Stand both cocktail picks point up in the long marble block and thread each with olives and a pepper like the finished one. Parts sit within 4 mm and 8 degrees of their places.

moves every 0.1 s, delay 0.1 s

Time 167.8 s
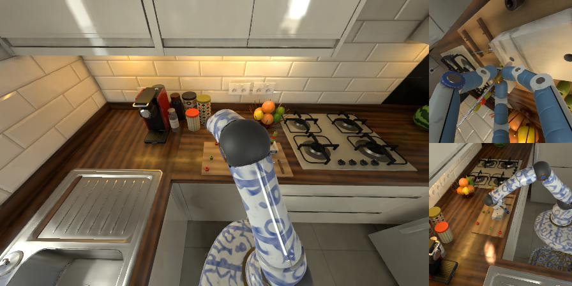C546 R544638365570571499466535587010t500486646i509505647m488509647e515550298

R503505499500500502500
R503504500
R503503501
R502502502
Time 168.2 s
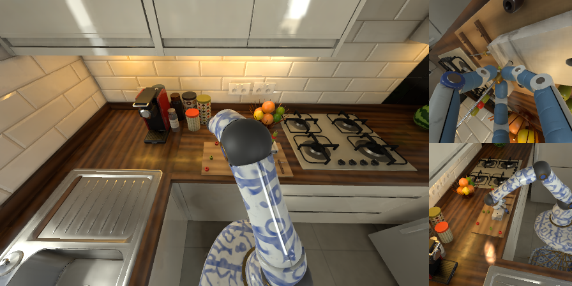C546 R545640365569572499465535587010t500486646i509505647m488509647e515550299

R502501501
R501502500
R500504500
R500504500
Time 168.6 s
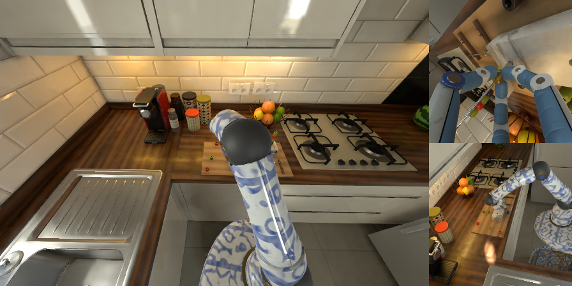C546 R546641366569573499465535587010t500486646i509505647m488509647e515551299

hold
hold
hold
R500503500
R500506500t500505498i496498498m507496497
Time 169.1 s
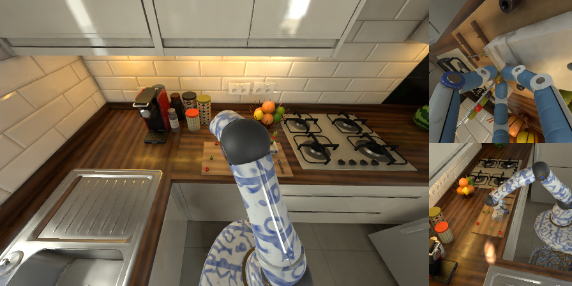C546 R546642366569573499465535587010t500486646i509505647m488509647e515551300

R500503500t500502499i499499499m502499499
R500498500t500499500i501500500m499500500
R500496500t500498500i501501500m499500500
R500496500t500498500i501501500m498500500
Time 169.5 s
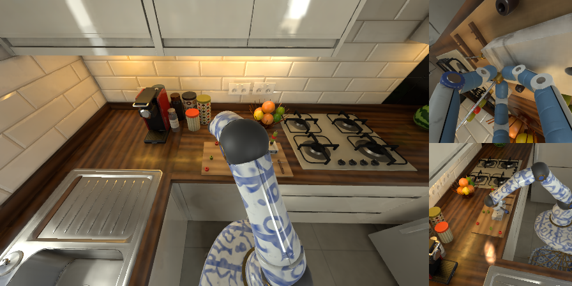C546 R546643366569572499465535587012t500486646i509506647m487510647e515551300

R500496500t500498500i502502500m498501500
R500494500t500496500i505503500m496502500
R500489500i506503500m497501500
R500484499501500501500t500498500
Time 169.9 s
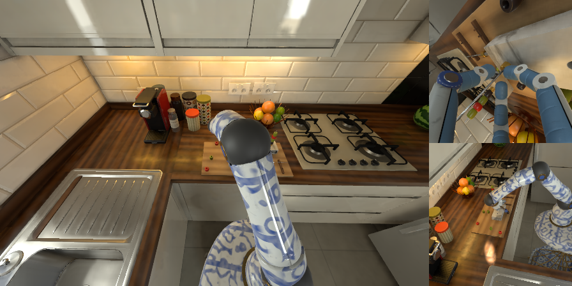C546 R546641366569573499465535587017t500483647i512507647m485510647e515551299

R501476499501500507500m500499499
R502469499500500513500
R503466499500500516500
R502467500500500517500
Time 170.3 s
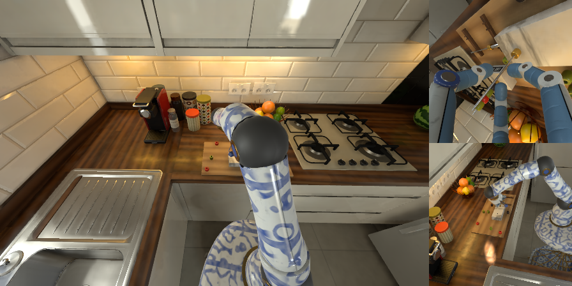C546 R546631366561579499462530587022t500481647i516509647m484510647e521545294

R503469500500501518500
R506472499499501518500
R509475499500500518500
R513479499500500518500
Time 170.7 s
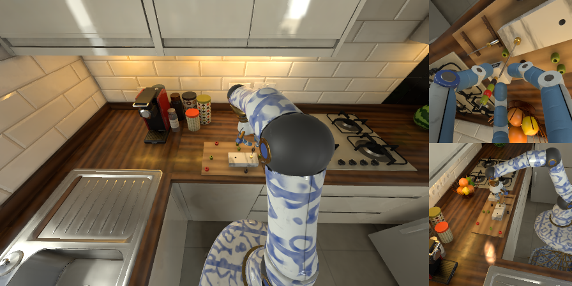C546 R546618366538593499456519588022t500481647i516510647m484510646e531540287

R520484498500500518500
R525491497500500518500
R529501497501500518500
R530512497500500517500
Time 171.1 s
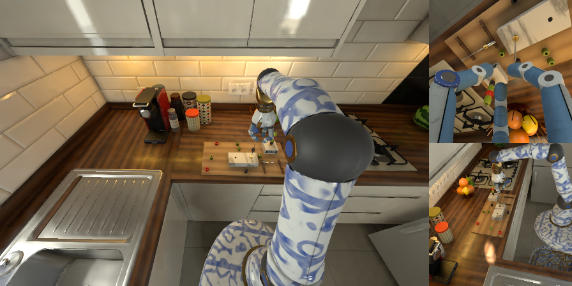C546 R554611365511599499452506588022t500481647i516510647m484510646e540538285

R526519498500500518500
R521522499500500518500
R517524498500500517500
R514524498500500518500
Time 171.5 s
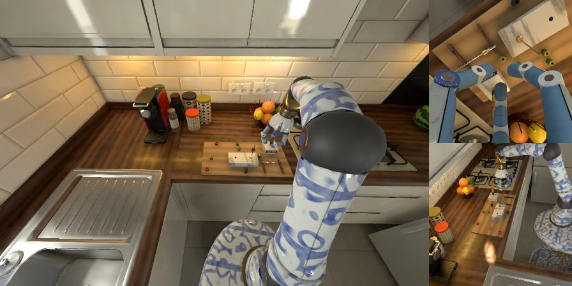C546 R565620364480598499453491588022t500481647i516510647m484510646e549541291

R514524499501500518500
R514525499501500518500
R513526499500500518500
R513527499500500518500
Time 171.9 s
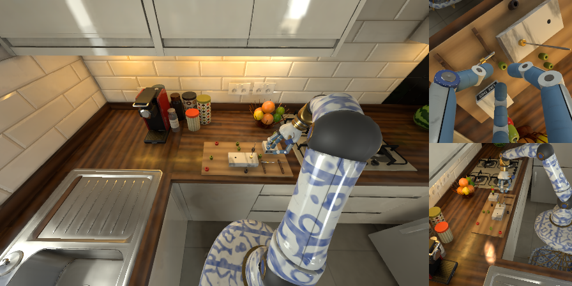C546 R570629363457590500457479588022t500481647i516510647m484510646e557545297

R513528499501500517500
R512527498501500516500
R509521499500500513500
R506515499500500508500
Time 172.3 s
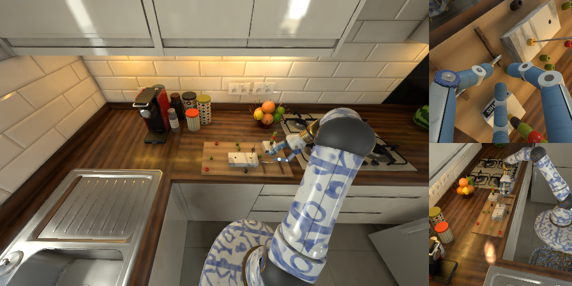C546 R574641363435576501464468588022t500481647i516510647m484510646e570555306

R502507499501500504500
hold
R500500500
hold
